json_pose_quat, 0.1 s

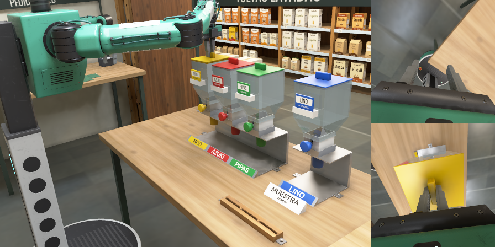R 691 -198 417, 0 -1 -100, 100 0 0, 13. L 425 360 360, 0 1 -100, 46 -89 -1, 60. Base. Camera -245 -1495 710, 48 80 -36, 84 -54 -8
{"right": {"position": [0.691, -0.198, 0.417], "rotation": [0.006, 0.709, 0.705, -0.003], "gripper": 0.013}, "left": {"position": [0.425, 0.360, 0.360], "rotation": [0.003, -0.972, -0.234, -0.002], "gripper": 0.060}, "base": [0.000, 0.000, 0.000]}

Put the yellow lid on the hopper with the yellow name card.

{"right": {"position": [0.690, -0.198, 0.409], "gripper": 0.000}, "left": {"position": [0.424, 0.360, 0.361]}}
